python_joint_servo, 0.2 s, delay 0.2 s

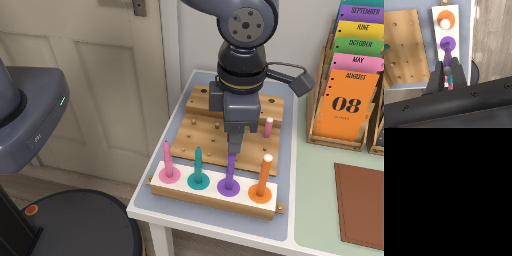R joints 7 46 76 0 58 -10, 565 -66 161, 0 -1 -100, 6 -100 1, 15. Torso joints 545. Base. Camera 535 -436 537, -8 72 -69, 100 10 -2
arm.servo_j([0.129, 0.800, 1.332, -0.006, 1.009, -0.181])
arm.gripper.move(0.015)
torso.move(0.545)
base.move(0.000, 0.000, 0.000)

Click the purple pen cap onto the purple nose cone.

arm.servo_j([0.131, 0.821, 1.333, -0.005, 0.994, 0.488])
arm.gripper.move(0.000)
